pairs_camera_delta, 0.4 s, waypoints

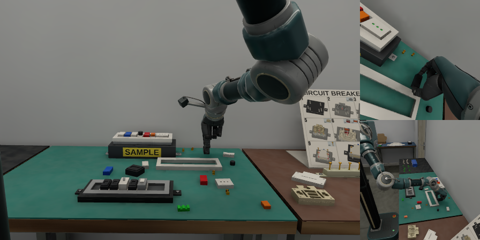R 93 95 881, -2 98 20, 2 -20 98, 21, tips 15 22 125, 15 71 125, 6 45 63, -10 42 57, -22 42 51. Base. Camera 309, 2 -98 -19

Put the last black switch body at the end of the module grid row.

position x=-78 y=+1 z=-69 rotation rx=-0.1 ry=-0.5 rz=-0.2 grip=-14 thumb thumb_x=+1 thumb_y=+17 thumb_z=-4 index index_x=+2 index_y=-17 index_z=-4 middle middle_x=+0 middle_y=+0 middle_z=+0 ring ring_x=+1 ring_y=+0 ring_z=+0 little little_x=+1 little_y=-1 little_z=+0 | base forward=-1 left=+0 turn_left=+0.0
